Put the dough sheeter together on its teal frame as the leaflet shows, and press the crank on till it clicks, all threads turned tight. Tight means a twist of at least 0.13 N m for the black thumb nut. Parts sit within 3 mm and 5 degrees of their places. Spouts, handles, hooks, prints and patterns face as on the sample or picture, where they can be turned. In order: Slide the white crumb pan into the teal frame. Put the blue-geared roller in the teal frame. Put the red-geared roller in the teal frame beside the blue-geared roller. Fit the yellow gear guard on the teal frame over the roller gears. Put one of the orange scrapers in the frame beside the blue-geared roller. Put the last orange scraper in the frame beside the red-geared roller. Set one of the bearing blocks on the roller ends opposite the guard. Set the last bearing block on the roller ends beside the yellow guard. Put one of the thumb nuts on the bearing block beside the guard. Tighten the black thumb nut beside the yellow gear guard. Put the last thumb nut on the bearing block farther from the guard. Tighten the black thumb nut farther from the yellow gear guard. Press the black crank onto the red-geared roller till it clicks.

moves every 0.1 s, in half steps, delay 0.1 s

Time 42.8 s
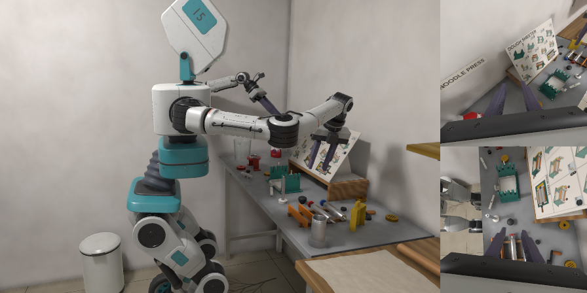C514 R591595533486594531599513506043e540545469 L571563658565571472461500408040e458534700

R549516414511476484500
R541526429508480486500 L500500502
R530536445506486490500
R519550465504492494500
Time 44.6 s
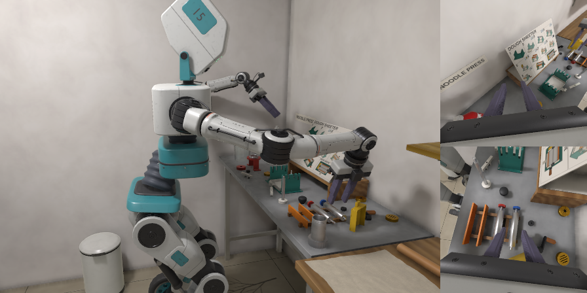C514 R601620516491593537597500524043e536556465 L571563658565571472461500408040e458534700

R495538516498498498500
R498532512
R498524510500500500500
R498522508
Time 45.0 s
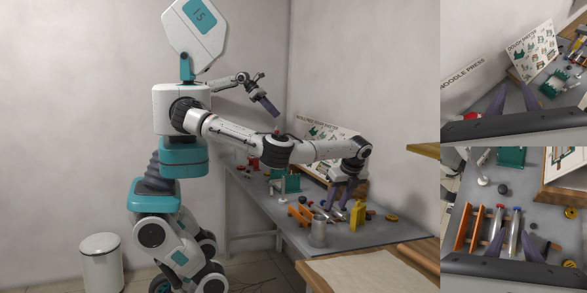C514 R600627519491593536597500525043e536558467 L571563658565571472461500408040e458534700

R498516506
R500508504
hold
hold
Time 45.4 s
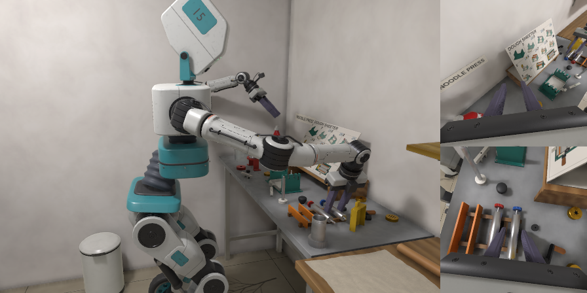C514 R600630520491593536597500525043e537560468 L571563658565571472461500408040e458534700

R500500500500500500460
R500500500500500500460
R500500500500500500460
hold
R500500500500500500467
hold
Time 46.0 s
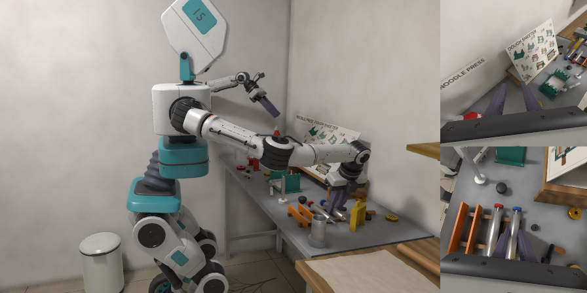C514 R600630520491593536597500525023e537560468 L571563658565571472461500408040e458534700

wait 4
R500486500
R500466500
R500434502
R500410502
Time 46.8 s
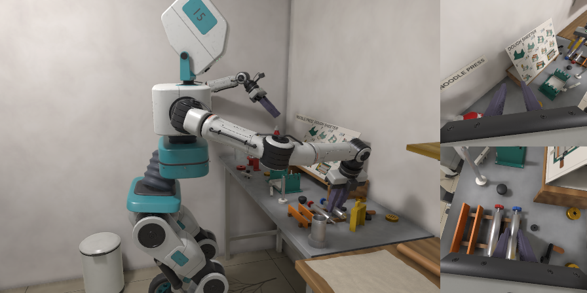C514 R600627520491593536597500525023e537559467 L571563658565571472461500408040e458534700

R498402508502500498500
R493410520502500496500
R485430539502500492500
R478448557504500486500 L500500500
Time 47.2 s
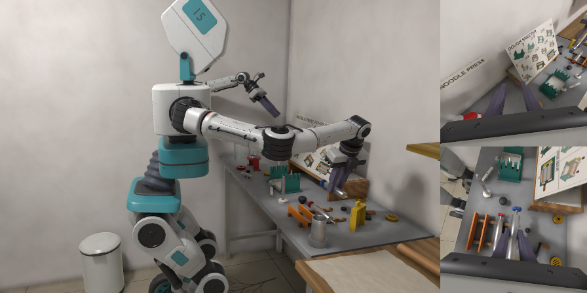C514 R599608522492593536597498525023e537552465 L571563658565571472461500408040e458534700

R471466577507500482500
R467480589507500480500
R463488597507498478500e500502500
R462490601507498478500e504500506
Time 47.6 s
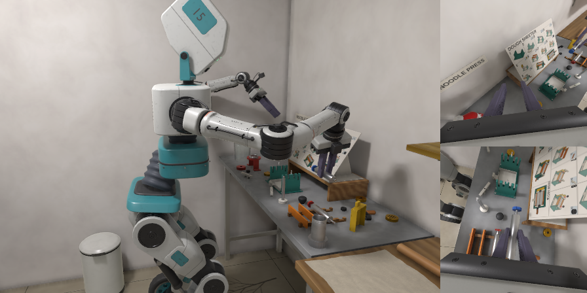C514 R592600541507592539595483524023e535551462 L571563658565571472461500408040e458534700

R462490601507500478500
R462494601507500476500
R460496601509498476500
R460498599509498478500
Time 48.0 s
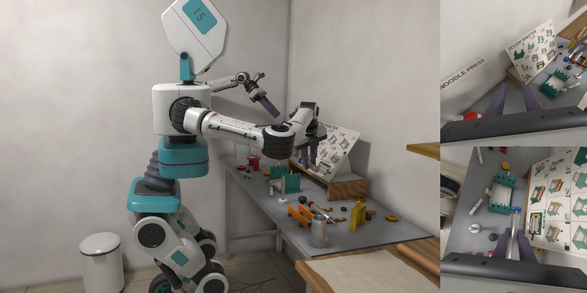C514 R585599560521588543591467523023e537552465 L571563658565571472461500408040e458534700

R462498599507500478500
R463500597507500478500
R465504589507498478500
R469512575505498482500
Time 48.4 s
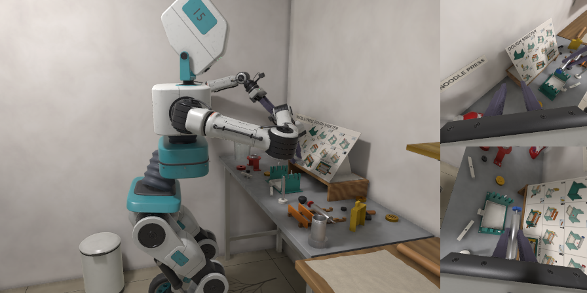C514 R577599582535581547584451522023e542555477 L571563658565571472461500408040e458534700

R478526553504500488500
R487536532502500492500
R496542514
R498540504
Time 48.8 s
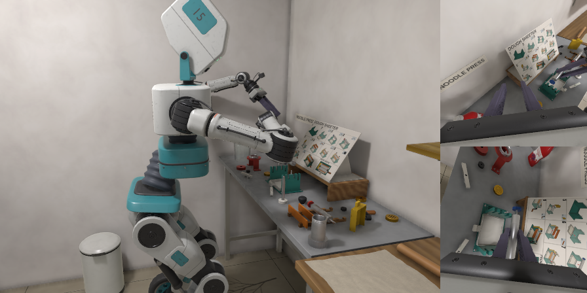C514 R572605595543575549578441521023e543562487 L571563658565571472461500408040e458534700

R500528498
R500516498
R500506498
hold
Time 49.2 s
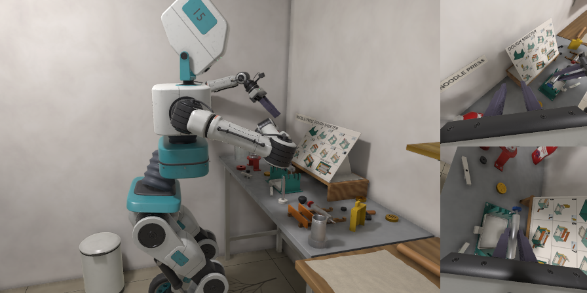C514 R572611595543576549578441521023e542564487 L571563658565571472461500408040e458534700

hold
R502500500502500500500
R504502500
R502504500502502498500
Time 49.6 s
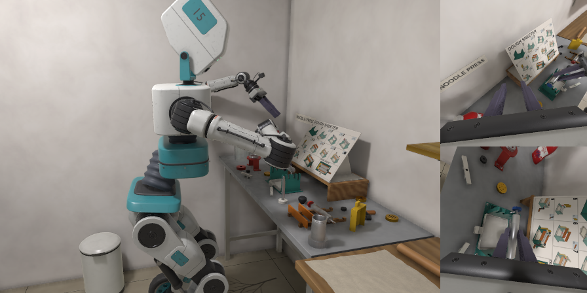C514 R572612595543575550578442521023e542565486 L571563658565571472461500408040e458534700

R500506500
R498510500
R500510500
R500510500
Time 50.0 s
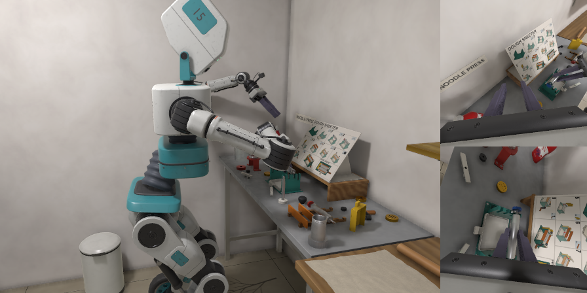C514 R572614595544575550578441520023e542566486 L571563658565571472461500408040e458534700

R500508500
R500508500
R500510500
R500510500
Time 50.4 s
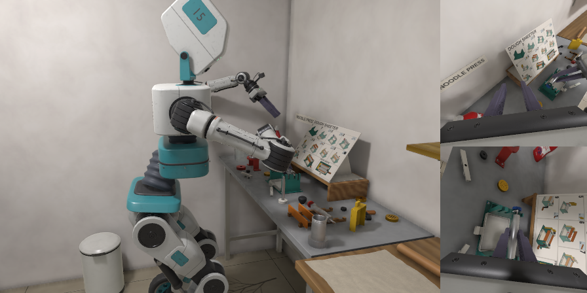C514 R573616595544575550578441520023e541567486 L571563658565571472461500408040e458534700

R500510500
R500510500
R500510500
R500508500
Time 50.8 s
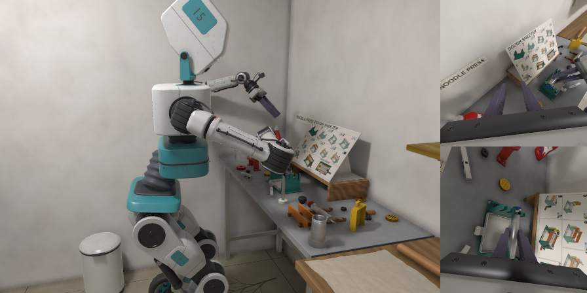C514 R573619595544575550578441520023e541569486 L571563658565571472461500408040e458534700

R500504500
hold
hold
R500498500500500500500
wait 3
R500500500500500500512
hold
hold
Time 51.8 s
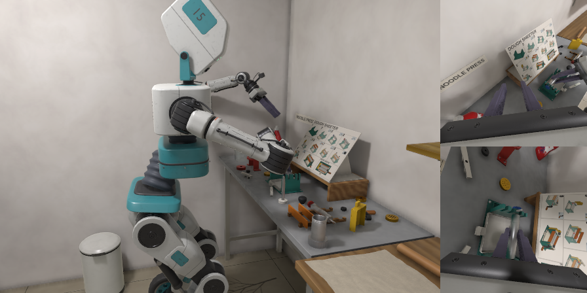C514 R573619595544575550578441520023e541569487 L571563658565571472461500408040e458534700

hold
hold
hold
hold
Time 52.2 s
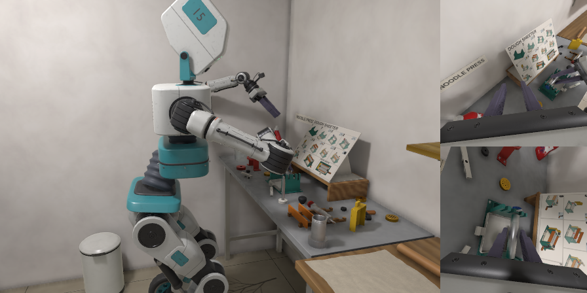C514 R573619595544575550578441520035e541569487 L571563658565571472461500408040e458534700

R498494496
R494484492
R490466488
R487452482500500502507
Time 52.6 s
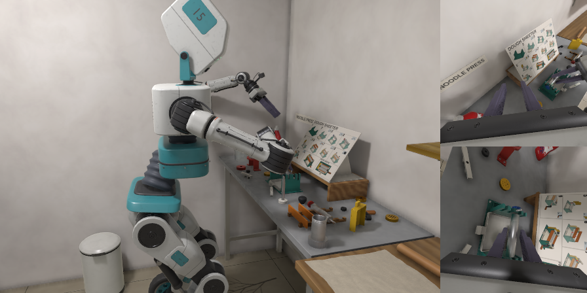C514 R572617594544575549578441520035e541567485 L571563658565571472461500408040e458534700

R489442466498500502500
R494440450494502504500
R498438434492504506500
R501436424490504506500
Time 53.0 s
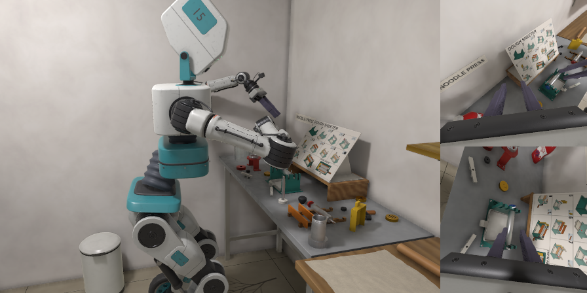C514 R570606587543576548579442520035e541562480 L571563658565571472461500408040e458534700

R501434420488506506500
R501438420488506508500
R503448420488504508500
R505458420488504508500
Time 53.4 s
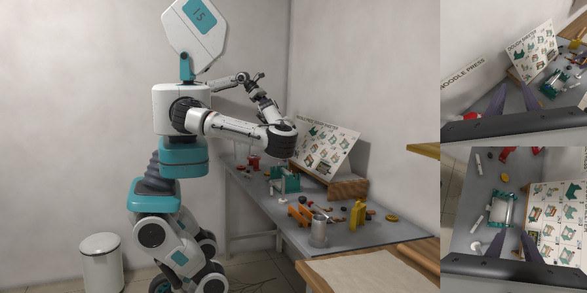C514 R569592570542582540582448522042e539551469 L571563658565571472461500408040e458534700

R509472422488506506500
R511486424488506506500
R513504426488506508500
R517518427488506508500
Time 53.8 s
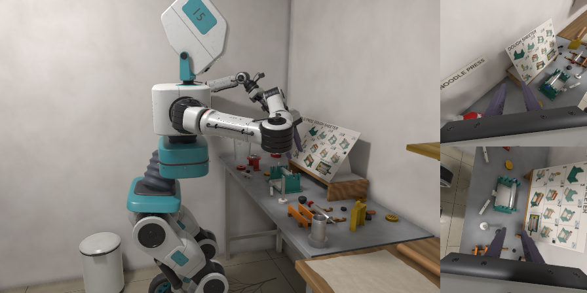C514 R571585553539587531585453523042e534545460 L571563658565571472461500408040e458534700

R521534429488506506500e473498465
R522550431488504506500
R524562433488504506500
R524572433488506506500
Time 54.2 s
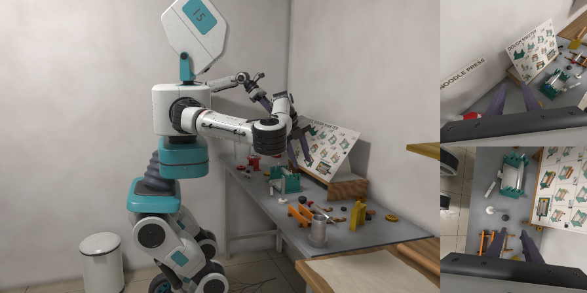C514 R576594535535591521589461524042e527546451 L571563658565571472461500408040e458535700

R526576433488506506500
R524574437490506506500
R522564445490504504500
R518552455492502502500
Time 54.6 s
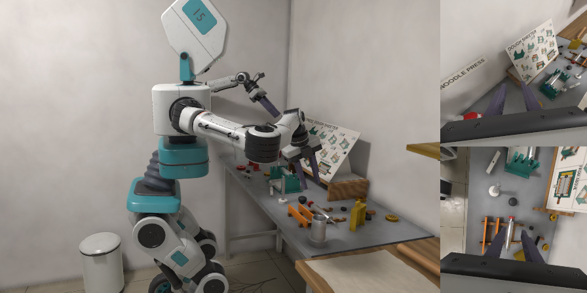C514 R580608523532594513591466523042e524550448 L571563658565571472461500408040e458535700

R511536468494502502500
R507520482
R504506494
hold
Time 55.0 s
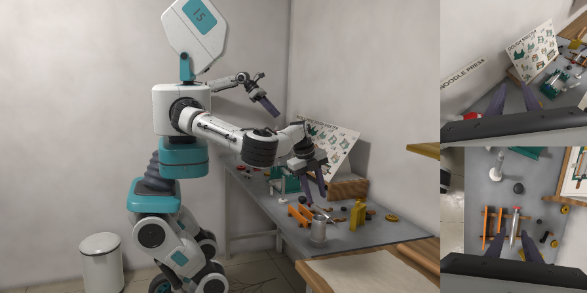C514 R583617515530595509592469523042e522552446 L571563658565571472461500408040e458535700

R500500500
hold
R500504500
R504512500
R508522502498502502500
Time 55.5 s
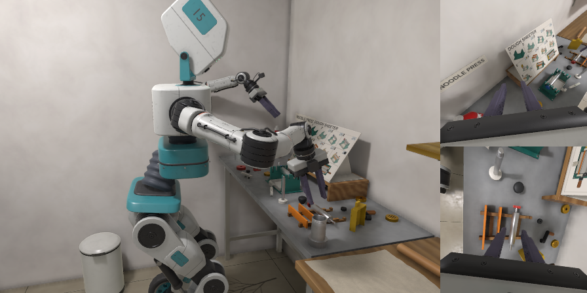C514 R583617515530595508592468523042e522552446 L571563658565571472461500408040e458535700

R510534504
R512540504
R512538502
R510532502
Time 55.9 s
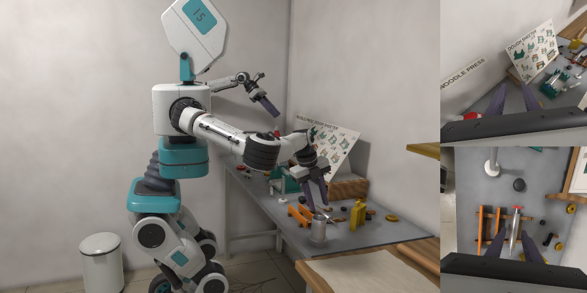C514 R586625516529595507593470523042e523554449 L571563658565571472461500408040e458535700

R510524502
R506520500
R504514500
R502506500
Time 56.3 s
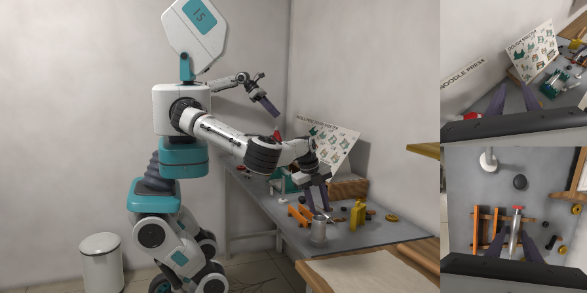C514 R587630516530595507593470523042e524557450 L571563658565571472461500408040e458535700

hold
R500500500500500500460
R500500500500500500460
R500500500500500500460
R500500500500500500460
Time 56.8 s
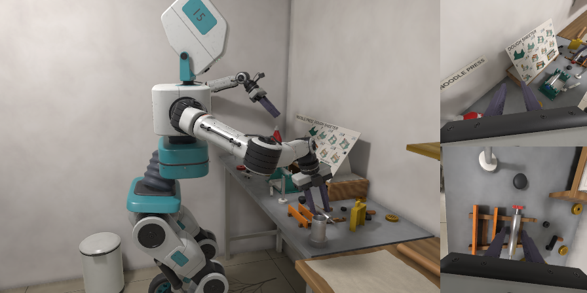C514 R588631516530595507593469523029e524557450 L571563658565571472461500408040e458535700

hold
hold
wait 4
R500486500
R500466500
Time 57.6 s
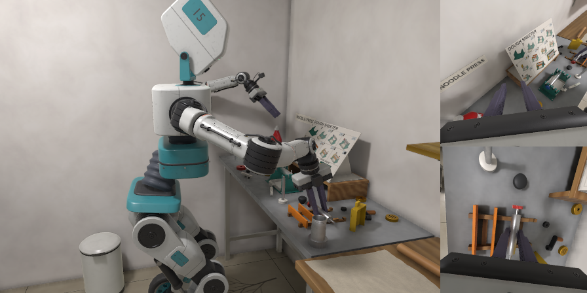C514 R587630516529595507593470523023e524557450 L571563658565571472461500408040e458535700

R502434502e502470494
R500410504
R500404514500500496500
R497414528500500494500
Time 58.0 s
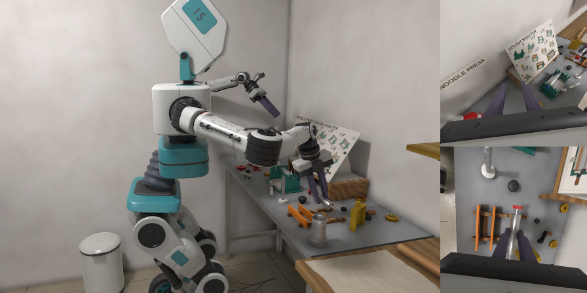C514 R588615516530595507592469522023e525552449 L571563658565571472461500408040e458534700

R494428550502500490500
R490442570504500486500
R487458588505500482500
R486466600505498480500
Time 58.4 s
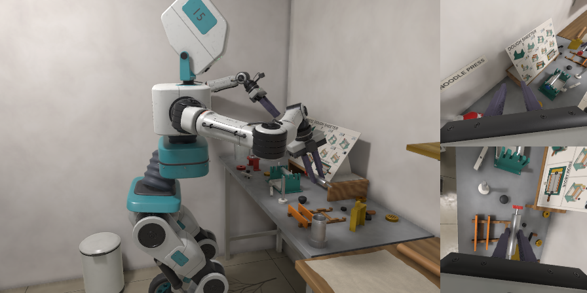C514 R586601529538592509589461522023e529548453 L571563658565571472461500408040e458534700

R484474606507498478500
R480476605507500478500
R474482603507500478500
R472488603507498478500e535506579
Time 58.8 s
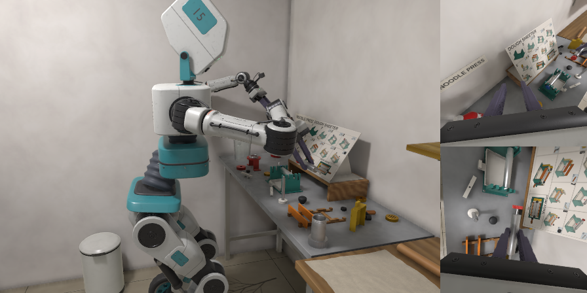C514 R581595554554583513581444520023e541550471 L571563658565571472461500408040e458534700

R468494601507498478500e531508589
R464496601507498478500e525514597
R460502599507500478500e518514605
R459508595507500478500e514490609
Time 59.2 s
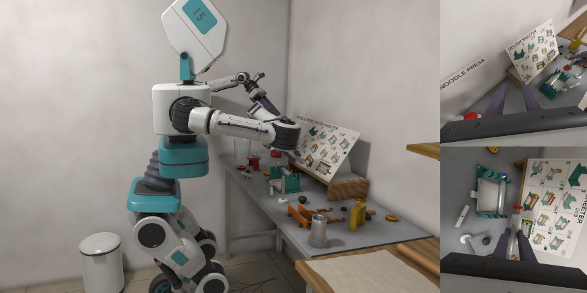C514 R575595574566573516571432518023e546552487 L571563658565571472461500408040e458534700

R463516583507498480500e509472598
R472522567505498484500e503466584
R480536543502498490500e498472566
R487546524502500496500e496478546
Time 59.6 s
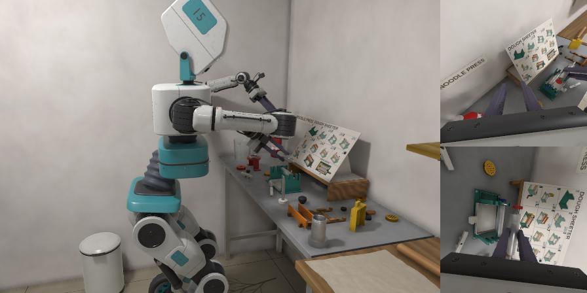C514 R568599591575563519561422516023e548548508 L571563658565571472461500408040e458534700

R494548510502500498500e497496524
R498544502
R500534498
R500518498
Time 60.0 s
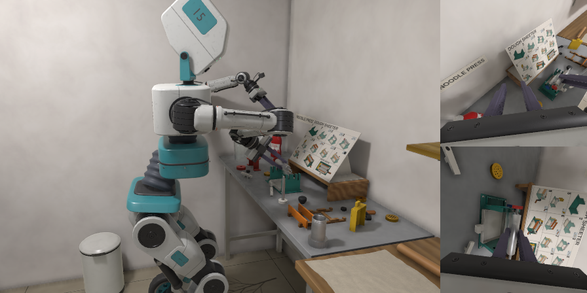C514 R567610593576562519560421515023e547547515 L571563658565571472461500408040e458535700

R500508500
hold
R498498500
hold
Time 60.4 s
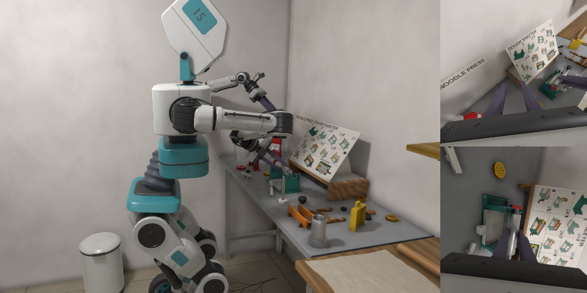C514 R567611593576562519560421515023e547548515 L571563658565571472461500408040e458534700

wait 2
R498500500
R498506500
R498510500e500496504
R498510500e500494506
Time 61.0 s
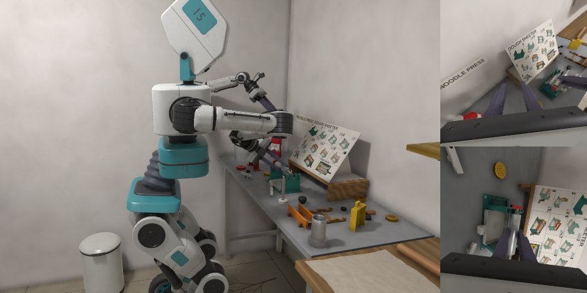C514 R567612593576562519560421515023e547549515 L571563658565571472461500408040e458534700

R498508500e500494506
R500510500e500494506
R500510500e500494506
R500510498e500496504
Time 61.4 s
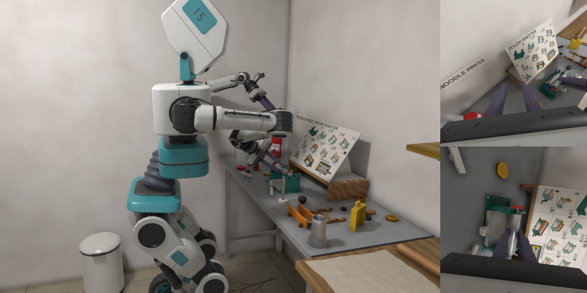C514 R567614593576562519560421515023e547547517 L571563658565571472461500408040e458534700

R500510500
R500510500
R498510500
R498508500
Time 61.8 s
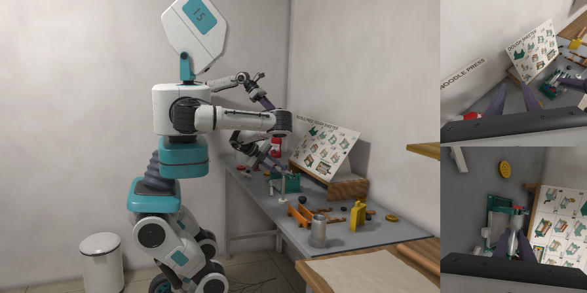C514 R567617593576562519560421515023e547548517 L571563658565571472461500408040e458534700

R498510500
R498508500
hold
hold
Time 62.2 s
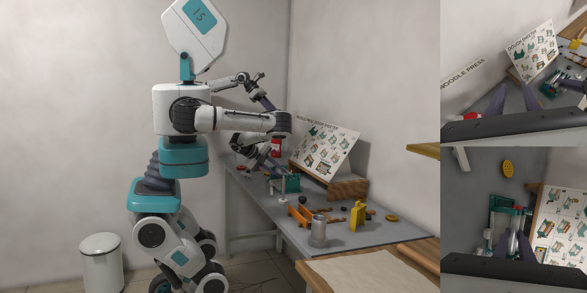C514 R567619593576561519560421515023e547549518 L571563658565571472461500408040e458534700

R500502500500500500512
hold
hold
hold
hold
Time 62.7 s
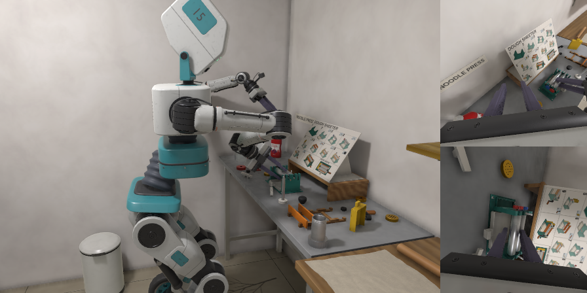C514 R567619593577561519560421515035e547549518 L571563658565571472461500408040e458534700

hold
R498496498
R494488498
R488474496
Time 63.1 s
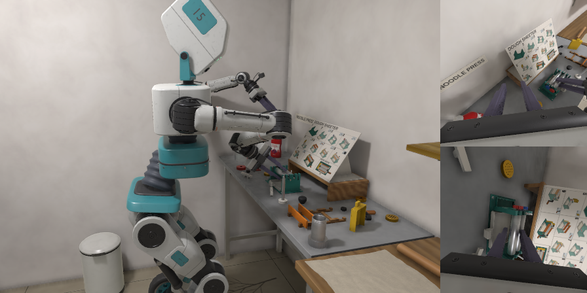C514 R567619593576561519560421515035e547549518 L571563658565571472461500408040e458534700

R480458489502500502500
R483446477506502504497
R493440458510508506500
R504440440516512511500
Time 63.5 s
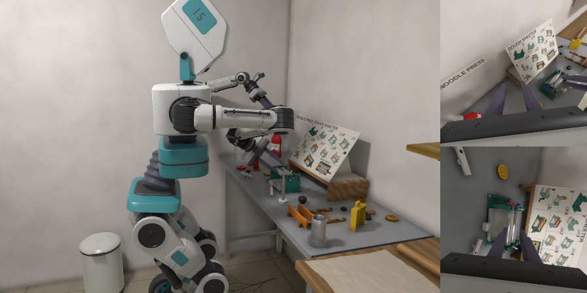C514 R563609589575563521562422512035e548545514 L571563658565571472461500408040e458534700

R515438424522514513500
R519436417524514513500
R519436417525514515500
R521438417525516515500
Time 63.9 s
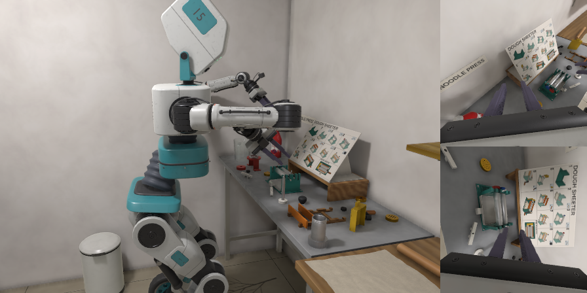C514 R566595572571566524569428493032e548538492 L571563658565570472461500408040e458534700

R523444417523516515500e451474370
R527452417523514515500
R529462417523514515500
R533474415521516515500
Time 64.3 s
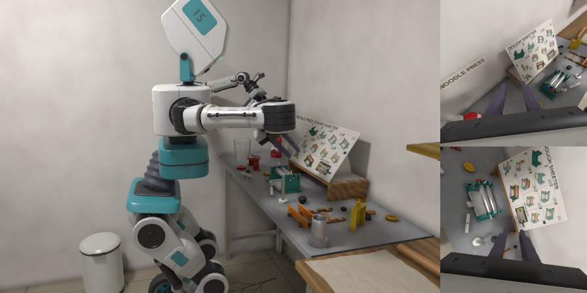C514 R572583552566569530575442470032e532534456 L571563658565571472461500408040e458535700

R535484415521516515500
R539496415521516517500e415508421
R543506415521516517500e420510437
R545516416519516517500e428512449
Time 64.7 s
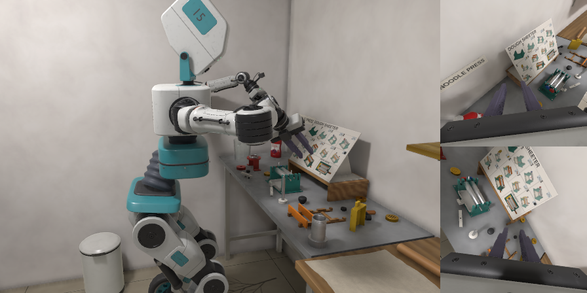C514 R579581535561571534577456454032e518535442 L571563658565570472461500408040e458535700

R547528416519516517500
R551536416519516517500
R553542416519516517500
R553544418517516517500
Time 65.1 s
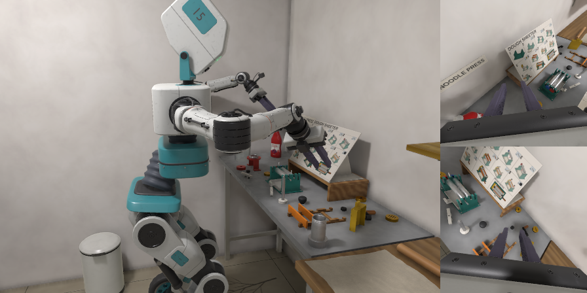C514 R589587517556573538575474439032e504538434 L571563658565571472461500408040e458534700

R553546418517516517500
R551542422517514517500
R545538428515512515500
R536530443514510510500
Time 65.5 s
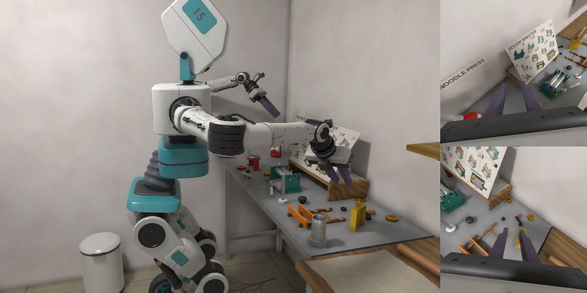C514 R601598497551575543570494428032e501541432 L571563658565571472461500408040e458534700

R523520465508508506500
R513510480504506504500
hold
hold
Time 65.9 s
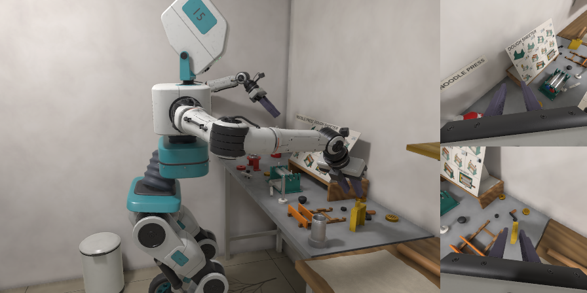C514 R605600492550574545567500425032e502542433 L571563658565571472461500408040e458534700

hold
R506508504
R512516508
R517528515
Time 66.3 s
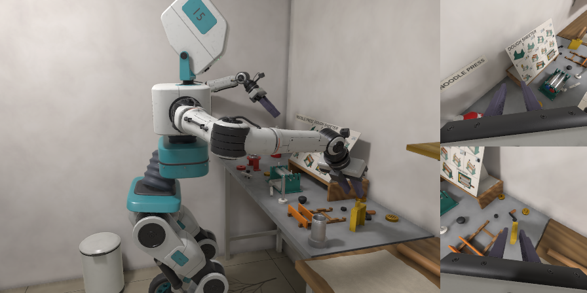C514 R606601492550574544566500425032e503542433 L571563658565571472461500408040e458534700

R521534519500498498500e528500513
R521534519e527502515
R519526517
R513522514
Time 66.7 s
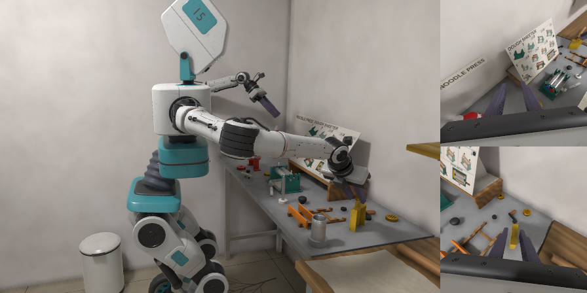C514 R610608496550574545567500426032e508542436 L571563658565571472461500408040e458534700

R512518510
R508514506
R506508502
hold
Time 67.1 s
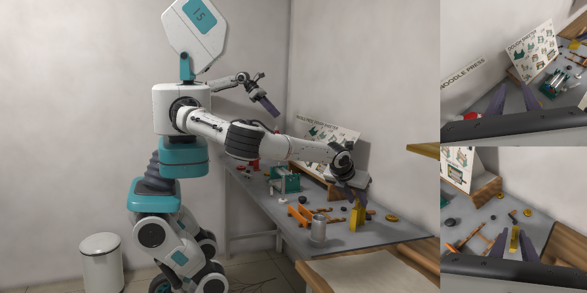C514 R612612498550574545567500426032e512544438 L571563658565571472461500408040e458534700

R500500502
R500500502500500500468
hold
hold
